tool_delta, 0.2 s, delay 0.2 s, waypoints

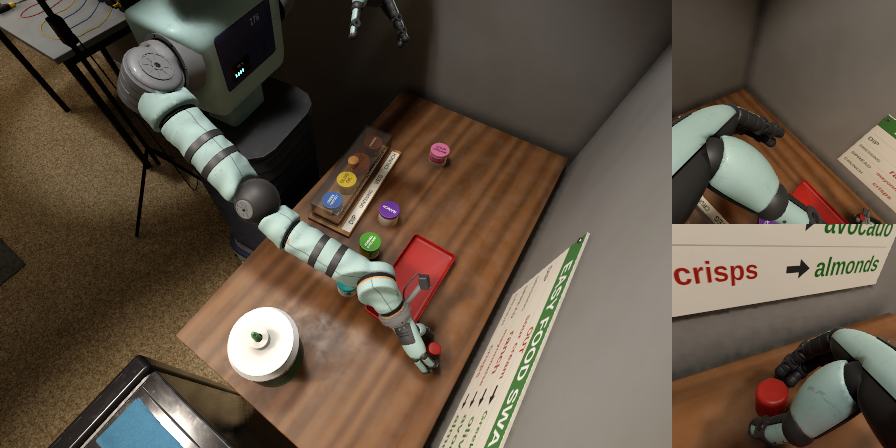R 175 758 146, 61 79 1, 2 0 -100, 42, tips 13 12 105, 17 66 105, 3 66 105. L 60 326 557, 16 51 -85, -88 -32 -36, 81, tips 13 10 103, 18 -89 104, 3 -89 105. Camera 778, -3 86 52, 100 4 0

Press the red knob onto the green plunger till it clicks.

R501501501500500500493t500505500i500496500m500497500 L500500500500500500500
